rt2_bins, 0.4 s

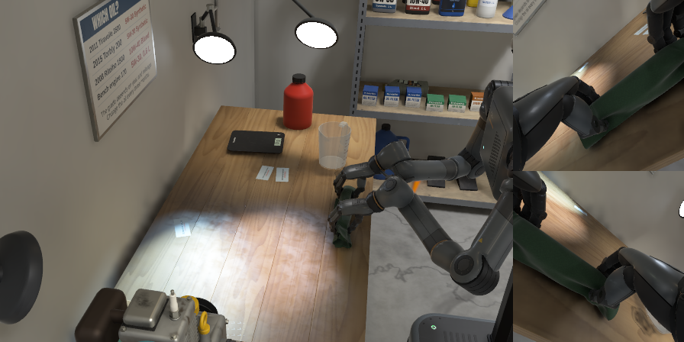R 524 -101 38, 21 0 -98, 98 -3 21, 22, tips 17 28 123, 25 66 125, 6 67 125, -14 66 121. L 528 73 33, 21 0 -98, -98 3 -21, 25, tips 17 -26 124, 25 -68 125, 6 -68 125, -14 -67 121. Base. Camera 544 1505 1126, 15 -83 -53, -98 -17 -1

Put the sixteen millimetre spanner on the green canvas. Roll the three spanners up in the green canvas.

0 129 128 128 128 128 128 173 128 124 128 128 131 128 128 129 127 128 130 128 128 128 127 128 128 128 179 128 131 128 128 125 128 128 125 127 128 127 128 128 128 128
